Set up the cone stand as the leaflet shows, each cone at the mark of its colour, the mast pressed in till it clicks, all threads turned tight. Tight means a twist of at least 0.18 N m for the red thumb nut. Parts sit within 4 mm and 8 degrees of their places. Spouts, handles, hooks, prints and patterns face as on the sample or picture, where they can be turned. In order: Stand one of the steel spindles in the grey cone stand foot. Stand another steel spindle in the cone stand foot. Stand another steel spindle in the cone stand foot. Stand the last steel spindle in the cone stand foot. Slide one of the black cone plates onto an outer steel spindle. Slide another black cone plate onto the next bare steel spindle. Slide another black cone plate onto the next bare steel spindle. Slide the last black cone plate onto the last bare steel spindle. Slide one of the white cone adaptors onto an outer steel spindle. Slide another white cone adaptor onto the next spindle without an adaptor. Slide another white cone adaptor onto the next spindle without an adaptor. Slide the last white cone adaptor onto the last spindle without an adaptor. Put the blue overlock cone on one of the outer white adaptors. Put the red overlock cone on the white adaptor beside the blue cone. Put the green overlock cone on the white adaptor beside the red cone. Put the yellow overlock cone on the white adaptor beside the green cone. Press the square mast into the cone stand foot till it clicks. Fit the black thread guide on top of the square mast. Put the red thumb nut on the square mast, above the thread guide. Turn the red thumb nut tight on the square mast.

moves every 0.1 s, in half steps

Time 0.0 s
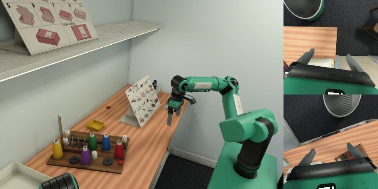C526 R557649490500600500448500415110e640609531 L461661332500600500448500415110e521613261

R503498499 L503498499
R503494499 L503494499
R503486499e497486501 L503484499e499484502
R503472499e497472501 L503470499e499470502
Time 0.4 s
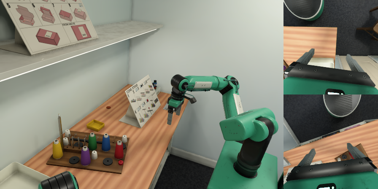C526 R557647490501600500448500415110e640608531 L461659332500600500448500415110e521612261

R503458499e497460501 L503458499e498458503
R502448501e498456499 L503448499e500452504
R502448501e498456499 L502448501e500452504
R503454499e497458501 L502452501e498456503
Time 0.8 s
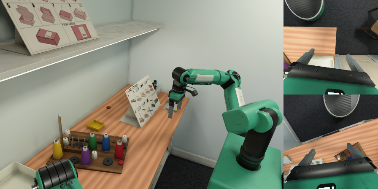C526 R557637490500600500448500415110e640599530 L461649332500600500448500415110e521602261

R503458499e497460501 L503458499e499458502
R503458499e497458501 L503458499e499456502
R503458499e497458501 L503456499e499456502
R503458499e497458501 L503456499e498456503
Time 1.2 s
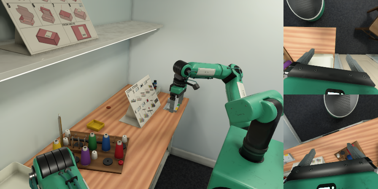C526 R557628490501600500448500415110e639590530 L461640332500600500448500415110e521594261

R502456501e498458499 L503456499e498456503
R502458501e498460499 L503458499e498458503
R503460499e499462502 L503460499e499460502
R503462499e499462502 L503460499e497460501
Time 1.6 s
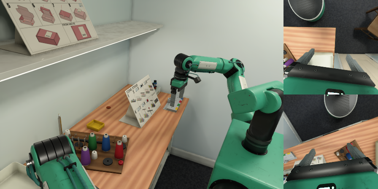C526 R557619490500600500448500415110e639582530 L461631332500600500448500415110e521585261

R503462499e499460502 L502460501e496458502
R503468499e499460502 L502468501e496460500
R503480499e499472502 L503480499e497474501
hold
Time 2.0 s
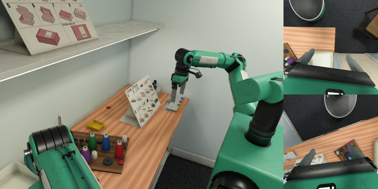C526 R557614490500600500448500415110e640574531 L461626332500600500448500415110e521578261

hold
hold
hold
hold
B500498503
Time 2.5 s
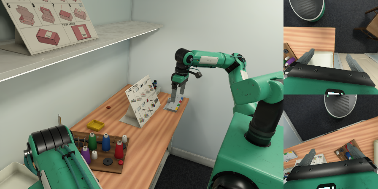C526 R557614490501600500448500415110e640574531 L461626332500600500448500414110e521578261

B502491511
B505480524
B509469538
B512459550
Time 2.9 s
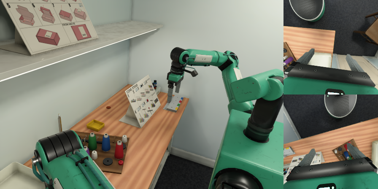C526 R551614494500600500455500411110e632574539 L469626328500600500456500410110e531577262

B514452560
B516446568
B519440575
B519438576
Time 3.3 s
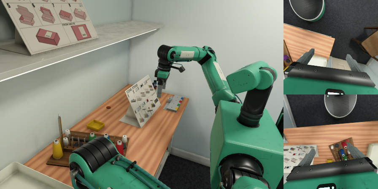C526 R534614502500600500474500403110e606574562 L487626323500600500475500403110e560578271

B519438577
B519441574
B518445570
B515451563
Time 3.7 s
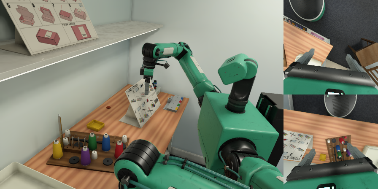C526 R515614508501600500495500400110e572574581 L507626323500600500496500400110e591578287

B512459552
B509467541
B506477527
B503489513
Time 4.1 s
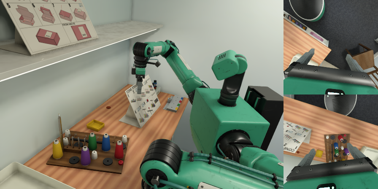C526 R505614509501600500506500400110e551574588 L517626325500600500506500400110e607578299

hold
hold
hold
hold
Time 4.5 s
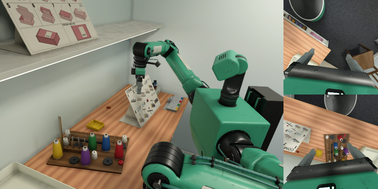C526 R505614508500600500506500400110e550574588 L518626323500600500507500400110e607578299

hold
R489508500500500500495
R474518493500500500484
R449534486
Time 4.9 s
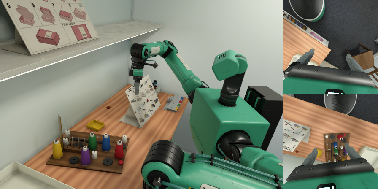C526 R503616508501600500506500400094e548574587 L518626324500600500507500400110e607578300

R427546480500500500486e453504469
R415554476e446504462
R410558476499500503487e442508457
R409560477e439516456
